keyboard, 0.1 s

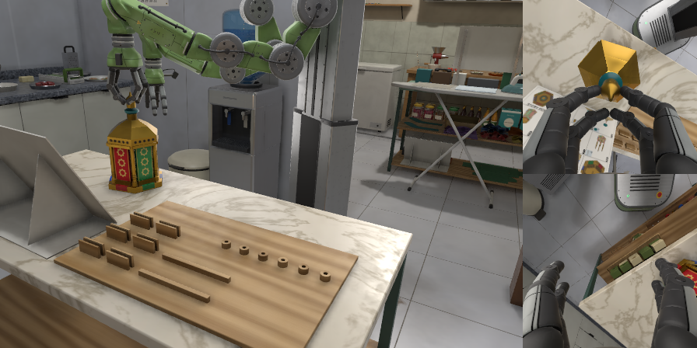R -390 315 1506, 0 100 0, 42 0 -91, 126, tips 18 -74 147, 18 74 147, -18 74 147, -18 -74 147. L -385 224 1176, 0 100 0, 100 0 -6, 25, tips 18 21 146, 18 -20 146, -18 -8 143, -18 8 143. Base. Camera 1315, 1 35 94, 100 -3 0

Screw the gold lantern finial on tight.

L> a3 w1 e13 x15 thumb 0 1 1 index 0 -1 1 middle 0 -2 1 ring 0 2 1
